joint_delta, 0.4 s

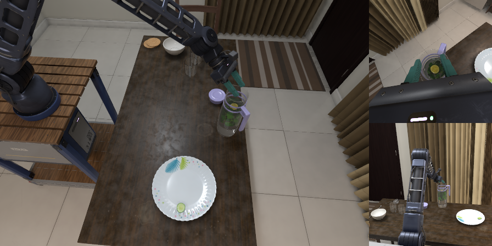R joints -2 37 3 90 108 -26 90, 1073 -93 297, 67 -34 -66, -45 -89 0, 48. Camera 906 -656 878, -4 55 -83, 100 8 0

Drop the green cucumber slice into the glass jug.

R514487510502516497474500
